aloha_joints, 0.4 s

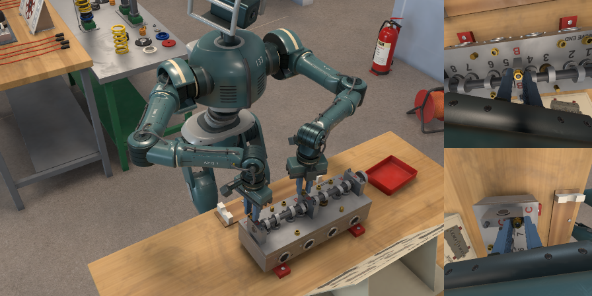R joints 91 43 -90 95 91 -91 132, 490 -198 177, 0 0 -100, -98 -18 0, 22. L joints 88 9 -85 77 88 -94 -132, 490 -10 178, 0 0 -100, 35 94 0, 18. Torso joints 418. Base. Camera 1218 -696 1162, -67 37 -64, 50 87 -2
[1.542, 0.161, -1.490, 1.346, 1.528, -1.642, -2.311, 0.16, 1.593, 0.742, -1.566, 1.656, 1.594, -1.588, 2.307, 0.20, 0.418, 0.000, 0.000, 0.000]

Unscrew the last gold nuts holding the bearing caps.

[1.543, 0.160, -1.490, 1.346, 1.528, -1.643, -2.310, 0.00, 1.593, 0.743, -1.566, 1.657, 1.594, -1.588, 2.306, 0.00, 0.418, 0.000, 0.000, 0.000]
